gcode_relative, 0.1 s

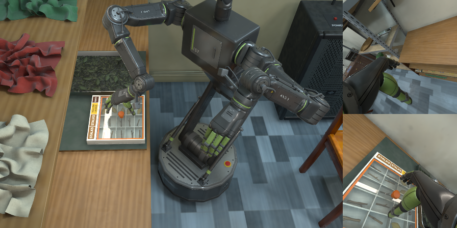R 478 -124 81, -3 -7 -100, 67 -74 3, 96, tips 15 -11 123, 22 104 124, 4 104 126, -13 102 122, -28 103 103. L 463 376 384, 0 0 -100, -100 0 0, 96, tips 15 12 123, 21 -106 124, 4 -106 125, -13 -107 122, -28 -104 102. Base. Camera 1019 697 1231, -47 -44 -77, -72 69 5

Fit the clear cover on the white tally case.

T1 G91 G1 X-0.9 Y-3.4 Z10.5 A0.3 B-0.2 C1.2 S96.0
T1 M100 (index) 0.1 1.1 0.5
T1 M100 (ring) 0.0 1.3 -0.1
